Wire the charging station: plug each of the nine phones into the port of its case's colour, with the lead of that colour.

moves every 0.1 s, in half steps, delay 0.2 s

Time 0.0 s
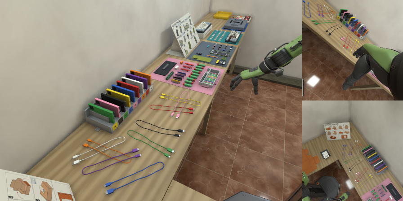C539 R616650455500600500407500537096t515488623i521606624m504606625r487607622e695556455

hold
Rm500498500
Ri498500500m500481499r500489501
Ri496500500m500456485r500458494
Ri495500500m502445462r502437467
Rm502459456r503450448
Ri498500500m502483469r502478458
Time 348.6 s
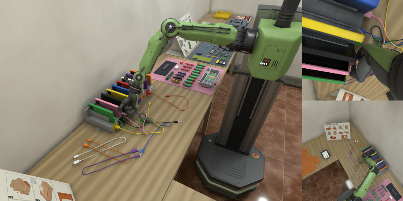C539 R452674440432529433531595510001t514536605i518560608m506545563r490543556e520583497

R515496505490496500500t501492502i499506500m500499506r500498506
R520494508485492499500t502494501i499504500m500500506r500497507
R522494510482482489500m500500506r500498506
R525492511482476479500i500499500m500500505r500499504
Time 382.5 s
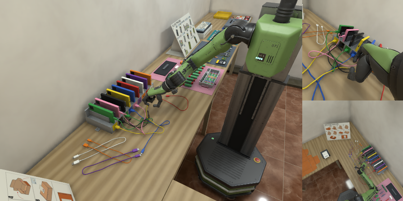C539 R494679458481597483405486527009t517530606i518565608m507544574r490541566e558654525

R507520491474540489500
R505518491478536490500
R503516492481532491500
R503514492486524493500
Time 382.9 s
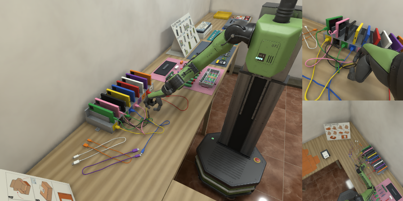C539 R495684456482594470416502554009t517530606i518565608m507544574r490541566e560657519

R502510495490518496500
R501504497495510498500
R502502499
R502500499500500500500
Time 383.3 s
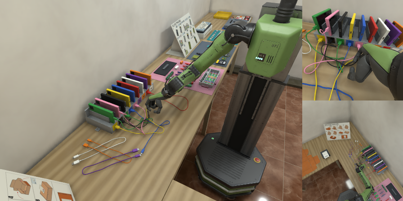C539 R495686454481591464426511567009t517530606i518565608m507544574r490541566e561659516

hold
R500500500
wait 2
R493510503502502499500
R485522506
R485528506501502497500
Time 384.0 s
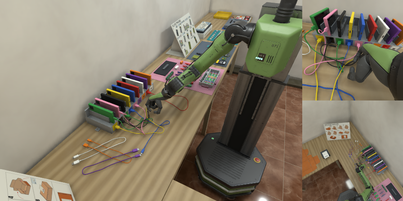C539 R495686454481591464427511567009t517530606i518565608m507544574r490541566e561659516

R487528505501502497500
R493526503501502497500
R496522502499502498500
R500518500499502498500
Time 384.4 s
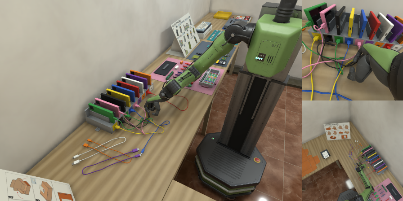C539 R492692455482592465428512568009t517530606i518565608m507544574r490541566e561659515

R500516500
R500512500501500497500
R500510500
hold
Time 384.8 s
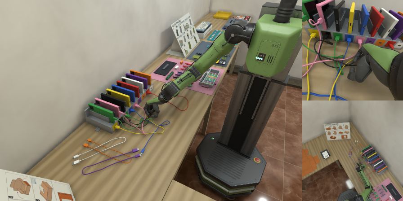C539 R492696456483592465429513569009t517530606i518564608m507544574r490541566e562660515

R504504498
R513504499500498500500
R524504501500494500500i499500501
R536504502500492500500
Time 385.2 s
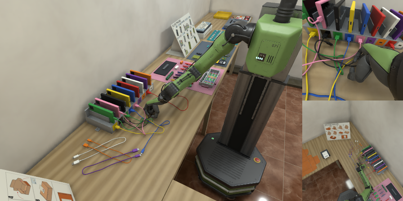C539 R492696456483592465428513569009t517530606i518565607m507544574r490541566e562660515

R544504501500490500500
R548506501499488498500
R551504502499486498500
R552504500499486498500
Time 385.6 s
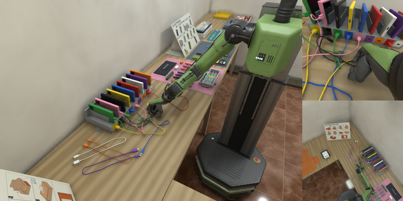C539 R499696456485592464424513564009t517530606i518565608m507544574r490541566e566661520

R553504497499484498500
R551504493499482498500
R547504493499482498500
R541502494499486498500
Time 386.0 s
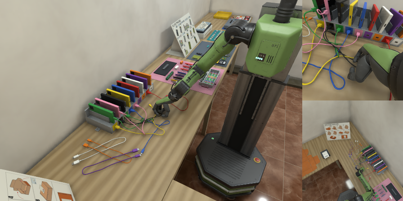C539 R509696456490592462418513555009t517530606i517565608m507544574r490541566e572661525

R535502496499490498500
R523502497499494498500
Ri500498499
Ri500497499
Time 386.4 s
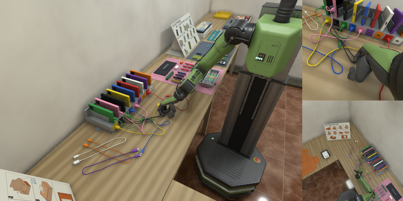C539 R517696455494592461413514547010t517530606i517566609m507544574r490541566e575662528

Ri500496499
hold
hold
R513502499499498498500i500496499
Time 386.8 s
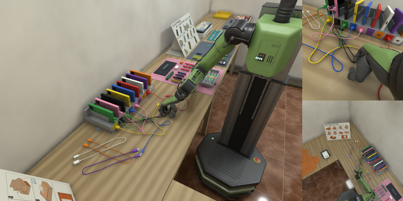C539 R517696455494592461413514547010t517529606i517566608m507544574r490541566e575662527

R524502496499496498500
R536502493498492496500i500496498
R544504492498490494500
R551504493496490495500
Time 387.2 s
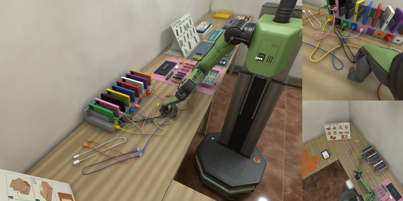C539 R520696454496592461412515544010t517530606i517566608m507544574r490541566e577663528

R557504495496488495500i501493498
R560506498498486494500i501489497
R561508500498486494500i500484496
R566510502498486494500i500478494
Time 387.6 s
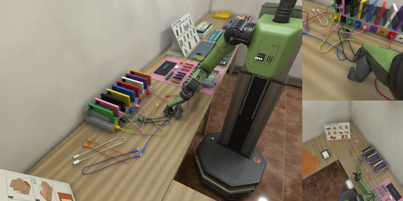C539 R529695451502591458407517533016t517529606i519578610m507544574r490541566e583664530

R569512503498486494500i500471492
R571516504497488493500i500463490
R575516503496490491500i500452488
R578516504498490490500t500500499i501443488
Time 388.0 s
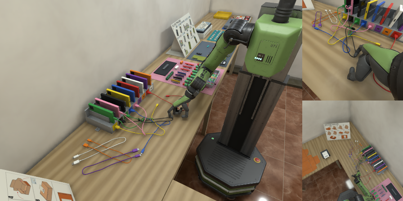C539 R537694450506589456404517521027t517529606i521599610m507544574r490541566e590664533

R576514505498490490500i501435490
R572512506498492490500i502428492
R570508505498494490500
R550504494495494493500t501500500i502477495
